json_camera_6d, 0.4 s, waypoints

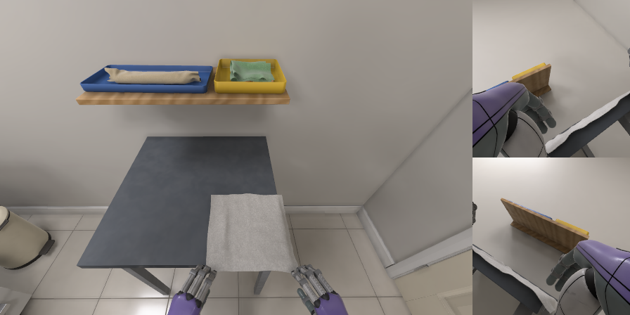R 162 324 465, -35 -13 93, -23 -95 -22, 46, tips 15 16 124, 21 77 125, 4 77 126, -13 78 122. L -71 322 463, 35 -13 93, -23 95 22, 46, tips 15 -16 124, 21 -77 125, 4 -77 125, -13 -78 121. Base. Head 0 45. Camera 561, 0 -71 -70
{"right": {"position": [0.162, 0.324, 0.465], "rotation": [-0.906, 0.294, -0.305, -0.234, -0.947, -0.219], "gripper": 0.046, "thumb": [0.015, 0.016, 0.124], "index": [0.021, 0.077, 0.125], "middle": [0.004, 0.077, 0.126], "ring": [-0.013, 0.078, 0.122]}, "left": {"position": [-0.071, 0.322, 0.463], "rotation": [0.909, 0.293, -0.297, -0.232, 0.947, 0.223], "gripper": 0.046, "thumb": [0.015, -0.016, 0.124], "index": [0.021, -0.077, 0.125], "middle": [0.004, -0.077, 0.125], "ring": [-0.013, -0.078, 0.121]}, "base": [0.000, 0.000, 0.000], "head": [-0.001, 0.780]}

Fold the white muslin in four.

{"right": {"position": [0.156, 0.310, 0.480], "rotation": [-0.905, 0.295, -0.306, -0.235, -0.947, -0.218], "gripper": 0.046, "thumb": [0.015, 0.016, 0.124], "index": [0.021, 0.077, 0.125], "middle": [0.004, 0.077, 0.126], "ring": [-0.013, 0.078, 0.122]}, "left": {"position": [-0.067, 0.306, 0.476], "rotation": [0.909, 0.293, -0.297, -0.232, 0.947, 0.223], "gripper": 0.046, "thumb": [0.015, -0.016, 0.124], "index": [0.021, -0.077, 0.125], "middle": [0.004, -0.077, 0.125], "ring": [-0.013, -0.078, 0.121]}, "base": [0.000, 0.000, 0.000], "head": [-0.001, 0.779]}
